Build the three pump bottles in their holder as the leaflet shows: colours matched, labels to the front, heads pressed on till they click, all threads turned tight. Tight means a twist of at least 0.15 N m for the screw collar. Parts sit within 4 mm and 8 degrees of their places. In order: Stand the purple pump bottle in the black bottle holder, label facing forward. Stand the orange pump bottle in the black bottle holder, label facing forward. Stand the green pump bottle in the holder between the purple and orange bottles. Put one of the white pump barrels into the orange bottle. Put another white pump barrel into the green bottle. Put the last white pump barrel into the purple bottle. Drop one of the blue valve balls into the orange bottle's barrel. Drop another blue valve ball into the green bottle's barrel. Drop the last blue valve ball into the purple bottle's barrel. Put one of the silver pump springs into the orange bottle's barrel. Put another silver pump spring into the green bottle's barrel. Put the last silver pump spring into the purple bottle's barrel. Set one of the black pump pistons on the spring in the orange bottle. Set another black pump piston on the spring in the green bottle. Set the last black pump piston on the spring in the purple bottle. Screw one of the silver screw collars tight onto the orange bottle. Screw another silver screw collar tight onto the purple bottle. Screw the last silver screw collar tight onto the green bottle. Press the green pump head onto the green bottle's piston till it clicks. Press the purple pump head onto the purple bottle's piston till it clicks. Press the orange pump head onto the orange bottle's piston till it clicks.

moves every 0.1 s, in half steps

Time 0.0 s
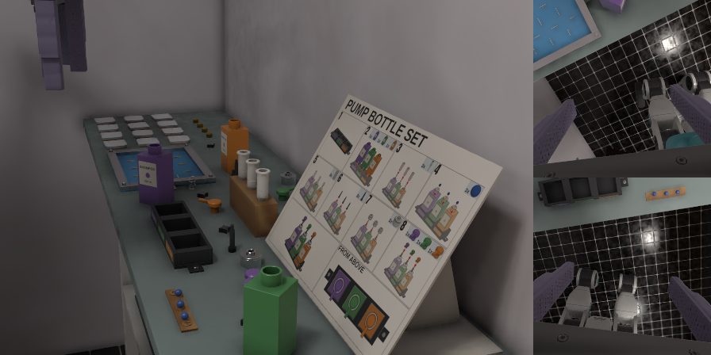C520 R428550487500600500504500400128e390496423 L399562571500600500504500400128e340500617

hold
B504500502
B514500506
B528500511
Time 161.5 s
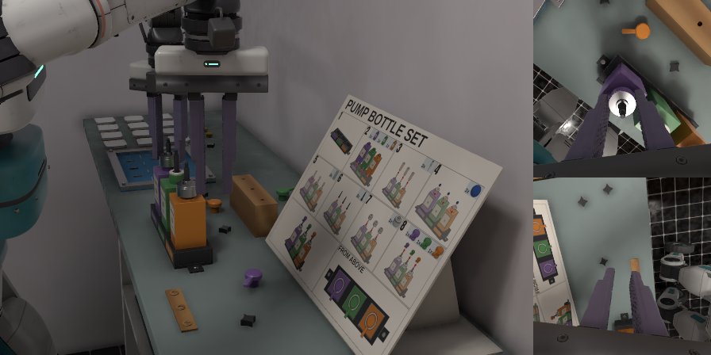C520 R485576442500600500400500495021e440525384 L456598541499600501589501454035e433530612

L500504498498608498500
L502504498498608500500
L502504498500608500500e502510502
L500504498498608500500
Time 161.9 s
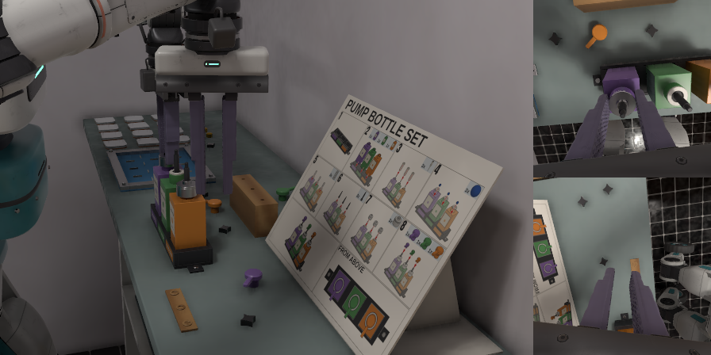C520 R485576442500600500400500495021e440525384 L456598541500600501537501407035e434533612

L500504498498606500500
L500504498498606500500
L500504498498608500500
L500504498498608500500e499510504
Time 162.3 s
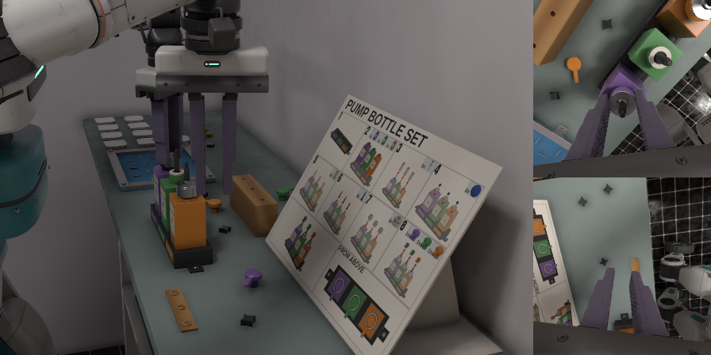C520 R485576442500600500400500495021e440525384 L456598541500600501450501413035e435536612

L500502498498600500500
L498502500498562500500
L498502500498522500500
L500502500500504500500
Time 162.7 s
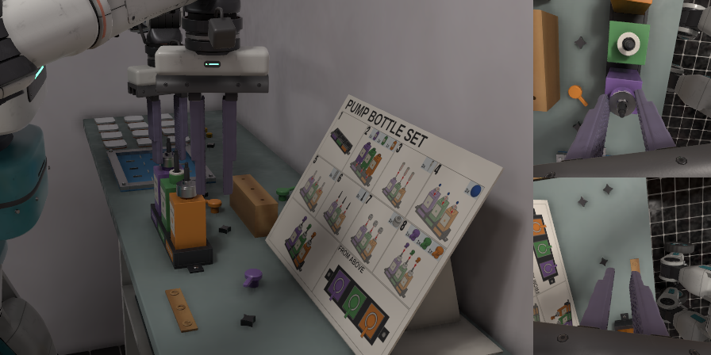C520 R485576442500600500400500495021e440525384 L456598541500600500416500446035e434537613

hold
L500502500500500500510
L500502500500500500508
hold
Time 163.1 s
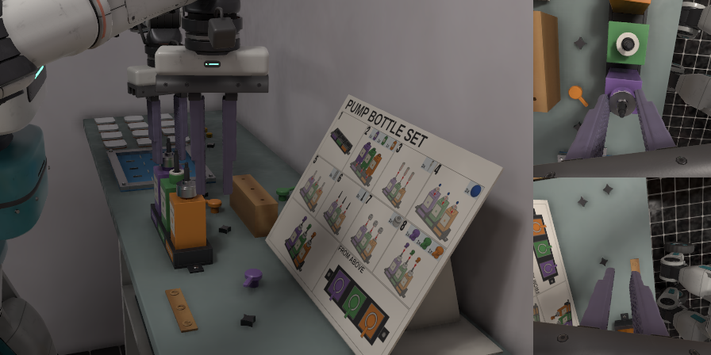C520 R485576442500600500400500495021e440525384 L456598541501600500415501447036e435537612

hold
L500500500498498500500
L500500500498466500500
L500500500500424500500
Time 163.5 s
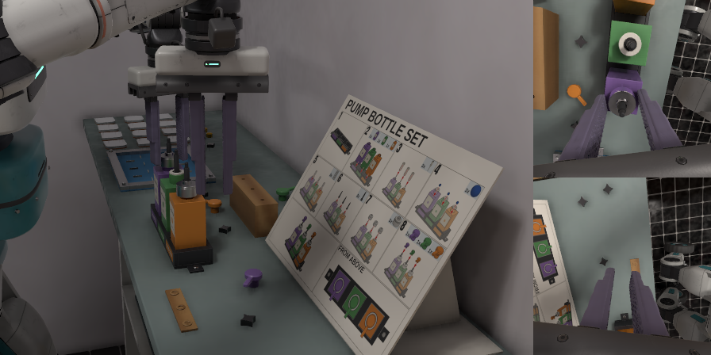C520 R485576442500600500400500495021e440525384 L456598541500600500418500443043e434537613

L500500500500400500500
L500500500500394500500e498482498
L500500500500394500500
L500500498500394500500
